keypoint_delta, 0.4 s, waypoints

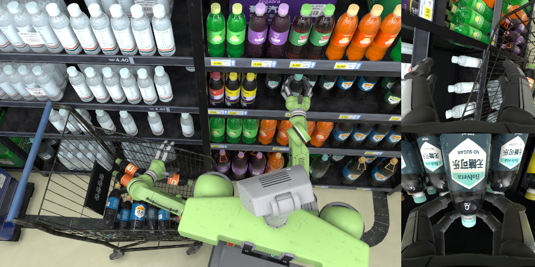R 336 1189 861, 11 0 99, -99 -1 11, 54, tips 18 -35 146, 18 35 146, -18 20 146, -18 -19 146. L -212 1467 658, 47 43 77, 7 85 -52, 126, tips 18 74 147, 18 -73 147, -18 -73 146, -18 73 147. Base. Camera 2432, -5 88 47, 100 5 0

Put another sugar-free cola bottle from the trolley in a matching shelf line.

R500523498485500501513500498t500536486i500449475m500457474r500542476 L478500476519495486415554519t500499500i500500499m500501500r500501500 B500500500
